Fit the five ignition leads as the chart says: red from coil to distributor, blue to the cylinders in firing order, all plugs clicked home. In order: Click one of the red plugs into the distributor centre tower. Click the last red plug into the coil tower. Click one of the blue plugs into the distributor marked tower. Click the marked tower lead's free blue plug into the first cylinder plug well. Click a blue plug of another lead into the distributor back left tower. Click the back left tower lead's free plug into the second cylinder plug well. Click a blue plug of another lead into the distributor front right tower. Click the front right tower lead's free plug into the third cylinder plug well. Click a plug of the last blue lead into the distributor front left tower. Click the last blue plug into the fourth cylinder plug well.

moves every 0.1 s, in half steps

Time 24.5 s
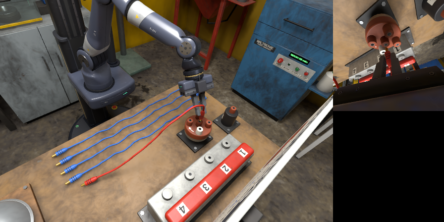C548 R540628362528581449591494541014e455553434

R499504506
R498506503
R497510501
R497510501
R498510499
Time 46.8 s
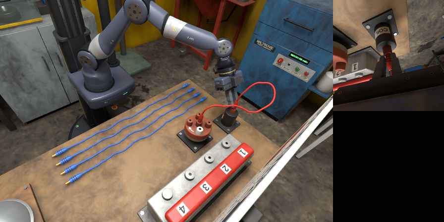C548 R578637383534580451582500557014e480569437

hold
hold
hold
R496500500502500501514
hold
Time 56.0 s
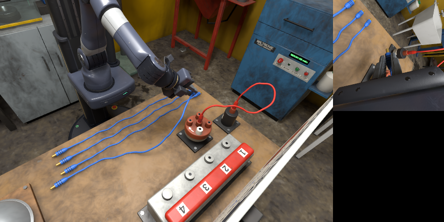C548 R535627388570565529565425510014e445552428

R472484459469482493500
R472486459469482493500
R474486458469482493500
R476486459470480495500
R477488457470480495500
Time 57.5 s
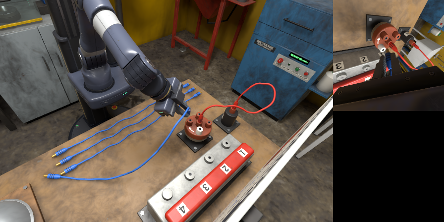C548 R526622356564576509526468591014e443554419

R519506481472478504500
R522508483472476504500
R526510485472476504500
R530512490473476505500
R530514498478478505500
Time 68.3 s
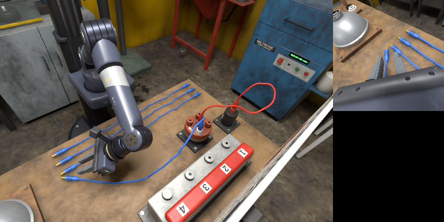C548 R438651320418556487484500599026e453577393

hold
hold
R493504493500508500500
R485512486501518498500
R475522480499524497500
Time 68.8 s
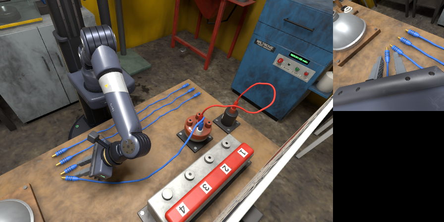C548 R436653317418557494493500600026e452580390

R469530478499526497500
R465536488500516500500
R466536498500506500500
R475524503
R485516502
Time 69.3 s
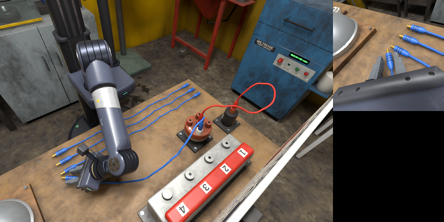C548 R428662315418557503503500600026e449588383

R494508501
hold
hold
hold
R499498502500500500474
hold
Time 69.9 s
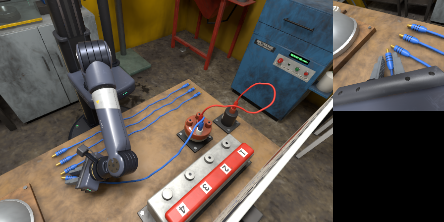C548 R428662315418557503503500600018e449588382

hold
hold
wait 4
R500478500498500499500
R502460501497498498500
R508450503489494495500
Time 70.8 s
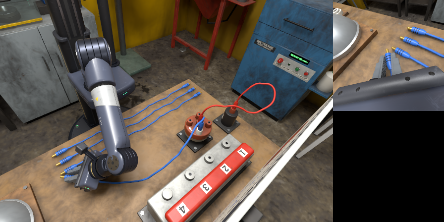C548 R428658315419558502503501600014e449586384

R517450503481492493500
R526450504477488488500
R533454504475486484500
R542456505472486480500
R548458506473486479500
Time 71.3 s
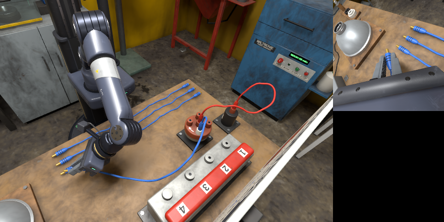C548 R436646315427565479493523597014e447571397

R555458506476486478500
R561462508477488476500
R567464506479488473500
R571466507480486471500
R575468509483488470500
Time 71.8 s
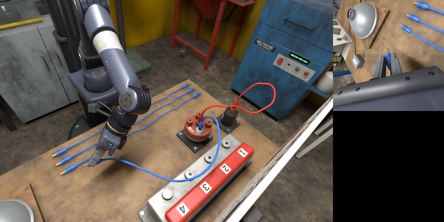C548 R454635317448573456489545588014e446560410

R579470509487488468500
R579472509490488468500
R584474510491488466500
R585476511493488465500
R587476512496488465500
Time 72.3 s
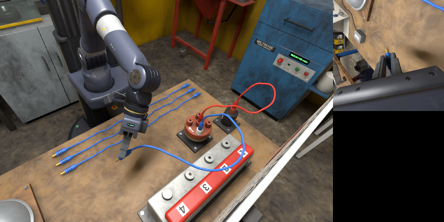C548 R477628320477580444496556582014e445555419

R590478511499488464500
R591480512503488464500
R589482513505490465500
R590484514508490465500
R592488515510488466500
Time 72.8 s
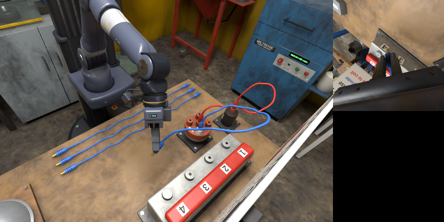C548 R502623323510584446506554584014e447555420

R591490517513488468500
R588490518516488467500
R587492519517488468500
R586494521521490471500
R585498523523490474500
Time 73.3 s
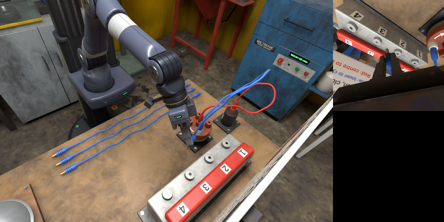C548 R527621328539583461510538592014e452559416

R582502523525488475500
R578506526527488477500
R573508527529488480500
R568512526531488484500
R562518525528490489500
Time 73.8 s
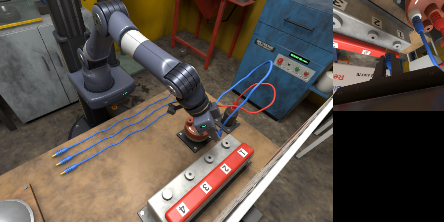C548 R549623334558581488505511599014e461570406

R554522522521492492500
R545522519513494494500
R535520512507498497500
R519512507
R505504503
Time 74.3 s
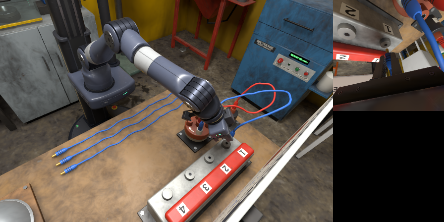C548 R560629338561579500501499600014e468579402

hold
hold
hold
hold
R497498501
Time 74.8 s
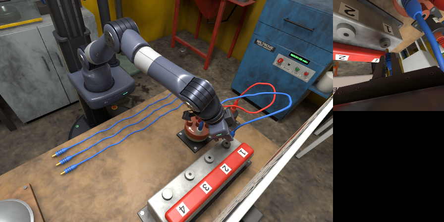C548 R560629338561579500501499600014e468579402

hold
hold
hold
hold
hold
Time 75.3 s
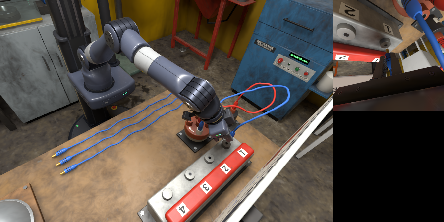C548 R560629338561579500501499600014e468579402

hold
hold
hold
hold
hold
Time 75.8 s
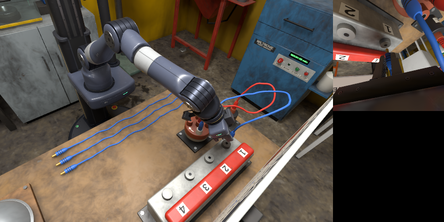C548 R560629338561579500501499600014e468579402

hold
R497500501
R496504500
R496506500499500497500
R497508501
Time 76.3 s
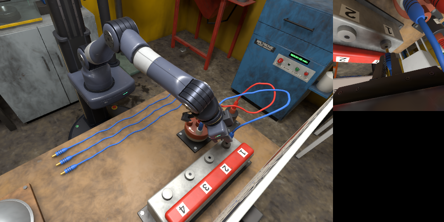C548 R560631338562579500501500600014e468579402

R498508499
R498510499
R497510501
R499510502
R499508502
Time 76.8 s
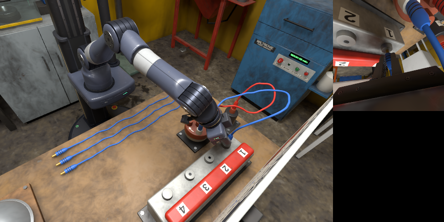C548 R560633338562579500501500600014e468579402

R497510501
R497514501
R498518499
R498516499
R498518499
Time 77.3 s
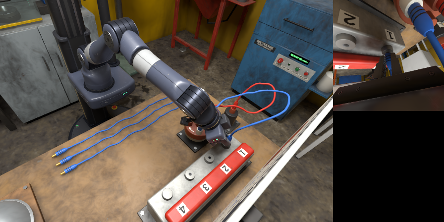C548 R560635338563578500501500600014e468579401

R500522500
R500526500
R500530500
R498528499
R498532499
